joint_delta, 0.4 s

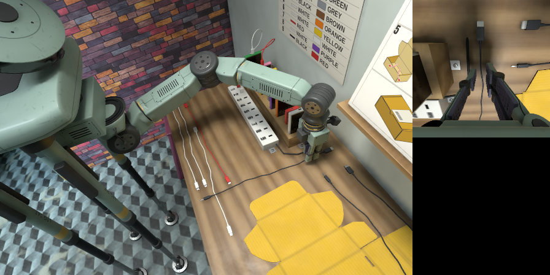R joints -15 105 100 71 73 86 -56, 809 -219 38, 0 0 -100, 2 -100 0, 20. Torso joints 596. Base. Camera 475 -664 798, 2 66 -75, 94 -27 -20

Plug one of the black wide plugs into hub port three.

R499485511507511483495500 B500500500
